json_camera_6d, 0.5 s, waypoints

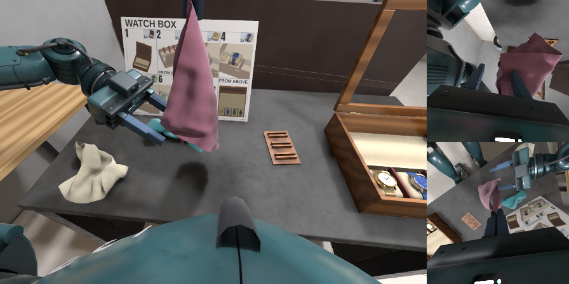R -29 -187 254, -18 71 68, -91 -39 17, 2. L -86 -29 341, 83 55 8, 40 -69 61, 56. Base. Head 6 49. Camera 429, 0 -66 -75
{"right": {"position": [-0.029, -0.187, 0.254], "rotation": [-0.383, 0.585, -0.714, -0.906, -0.390, 0.166], "gripper": 0.002}, "left": {"position": [-0.086, -0.029, 0.341], "rotation": [-0.390, 0.474, 0.790, 0.396, -0.688, 0.608], "gripper": 0.056}, "base": [0.000, 0.000, 0.000], "head": [0.100, 0.851]}

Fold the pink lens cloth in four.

{"right": {"position": [-0.029, -0.187, 0.254], "rotation": [-0.382, 0.586, -0.715, -0.906, -0.389, 0.165], "gripper": 0.000}, "left": {"position": [-0.086, -0.029, 0.341], "rotation": [-0.390, 0.473, 0.790, 0.395, -0.688, 0.608], "gripper": 0.011}, "base": [0.000, 0.000, 0.000], "head": [0.101, 0.851]}
